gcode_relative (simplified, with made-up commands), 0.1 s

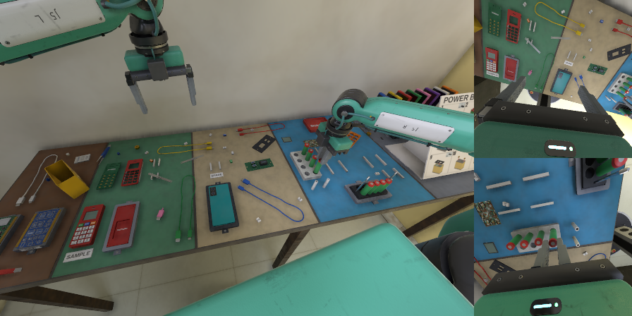R 442 -457 93, 0 0 -100, -99 14 0, 17. L 578 -4 319, 0 0 -100, 0 -100 0, 110. Base. Camera 131 -29 559, 65 -23 -73, -33 -94 0

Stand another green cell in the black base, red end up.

T1 G91 G1 X-2.3 Y-2.8 Z17.8 A0.0 B0.0 C0.0 S0.1
